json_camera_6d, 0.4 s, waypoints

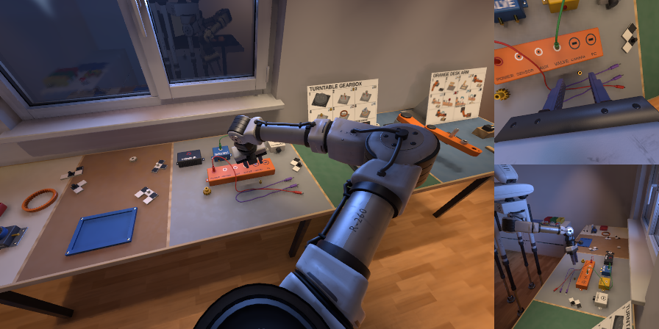R 25 -7 748, 19 41 89, 94 -32 -5, 44. Base. Head 10 44. Camera 1409, 0 -72 -69
{"arm": {"position": [0.025, -0.007, 0.748], "rotation": [-0.270, -0.851, 0.451, 0.945, -0.324, -0.047], "gripper": 0.044}, "base": [0.000, 0.000, 0.000], "head": [0.174, 0.768]}

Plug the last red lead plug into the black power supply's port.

{"arm": {"position": [0.078, 0.005, 0.733], "rotation": [-0.528, -0.543, 0.653, 0.787, -0.603, 0.135], "gripper": 0.044}, "base": [0.000, 0.000, 0.000], "head": [0.176, 0.769]}
